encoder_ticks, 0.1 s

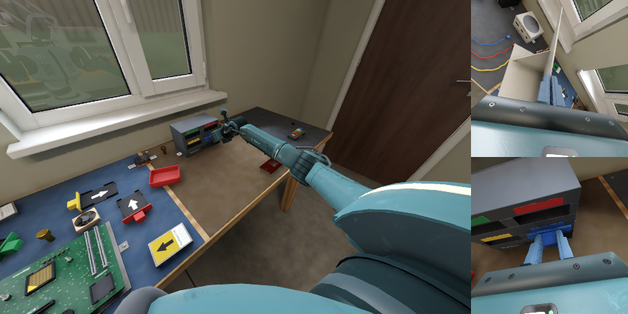R joints 59 30 -48 57 -125 41 -1, 747 -260 62, 78 22 -59, 28 -96 0, 27. L joints 71 132 -27 110 -69 80 56, 243 545 438, 71 27 -65, 66 -56 50, 2. Torso joints 322. Base. Head -28 38. Camera 104 -40 463, 70 -37 -62, -47 -88 0
2725,2392,1500,2700,627,2515,2040,27,2858,3546,1743,3305,1260,2960,2684,2,322,0,0,2048,1731,2481

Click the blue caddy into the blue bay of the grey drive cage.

2736,2367,1502,2648,651,2486,1995,1,2852,3542,1744,3303,1259,2957,2688,0,322,0,0,2048,1731,2481
